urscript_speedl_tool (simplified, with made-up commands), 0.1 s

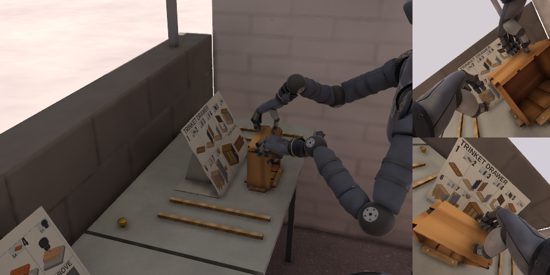R 213 752 1566, -1 100 -2, -94 0 35, 44, tips 15 17 123, 21 75 125, 4 75 124, -12 77 122, -28 79 109. L 191 772 1381, -40 84 36, 69 54 -49, 26, tips 15 -26 124, 24 -68 125, 6 -67 126, -10 -40 66, -21 -40 59. Base. Camera 946, -1 45 89, 100 3 0

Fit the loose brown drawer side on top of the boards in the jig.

right: speedl(in_tool([0.002, 0.001, -0.078, -0.01, 0.00, 0.04]), a=5)
right: rq_move(169)
right: set_thumb([0.005, 0.073, -0.015])
right: set_index([-0.001, -0.040, -0.008])
right: set_middle([-0.002, -0.028, -0.004])
right: set_ring([0.000, 0.000, 0.000])
right: set_little([0.000, 0.000, 0.000])
left: speedl(in_tool([0.000, 0.000, 0.000, 0.00, 0.00, 0.00]), a=5)
left: rq_move(185)
left: set_thumb([0.000, 0.000, 0.000])
left: set_index([0.000, 0.000, 0.000])
left: set_middle([0.000, 0.000, 0.000])
left: set_ring([0.000, 0.000, 0.000])
left: set_little([0.000, 0.000, 0.000])
set_base([0.000, 0.000, 0.00])
